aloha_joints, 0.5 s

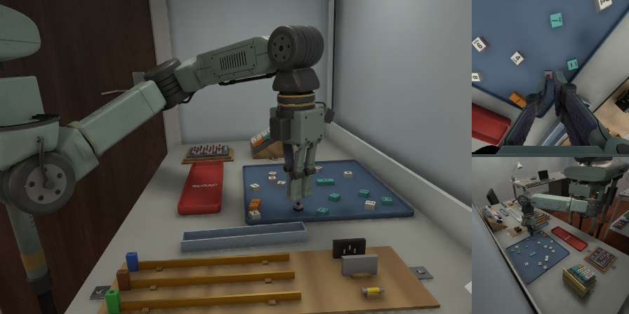R joints -52 111 78 101 67 97 -81, 700 -22 52, 0 0 -100, 48 -88 0, 11. Torso joints 504. Base. Camera 561 -579 288, 5 96 -29, 100 -7 -6
[-0.908, 1.939, 1.357, 1.762, 1.168, 1.696, -1.417, 0.09, 0.504, 0.000, 0.000, 0.000]

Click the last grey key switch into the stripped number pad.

[-0.922, 1.916, 1.379, 1.796, 1.195, 1.667, -1.410, 0.09, 0.504, 0.000, 0.000, 0.000]
